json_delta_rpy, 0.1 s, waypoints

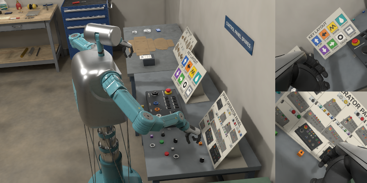R 447 -431 84, -1 1 -100, 94 -33 -1, 19, tips 15 23 124, 15 71 125, 6 43 74. L 312 420 319, 0 0 -100, -100 -1 0, 8, tips 15 -35 125, 24 -58 125, 6 -59 126. Base. Camera -232 -1640 1304, 24 82 -53, 95 -31 -6

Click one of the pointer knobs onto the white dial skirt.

{"right": {"position": {"x": 17.0, "y": -74.5, "z": -22.1}, "rotation": {"roll": -0.1, "pitch": -0.2, "yaw": -0.1}, "grip": 0.22, "thumb": {"thumb_x": -0.5, "thumb_y": -0.8, "thumb_z": -0.1}, "index": {"index_x": -0.4, "index_y": 1.0, "index_z": -0.1}, "middle": {"middle_x": -0.1, "middle_y": -0.5, "middle_z": 0.3}}, "left": {"position": {"x": 0.8, "y": 0.4, "z": 0.0}, "thumb": {"thumb_x": 0.0, "thumb_y": 0.6, "thumb_z": -0.3}, "index": {"index_x": 0.0, "index_y": -1.4, "index_z": 0.4}, "middle": {"middle_x": 0.2, "middle_y": 0.3, "middle_z": -0.9}}, "base": {"forward": -0.2, "left": -0.5, "turn_left": 0.0}}
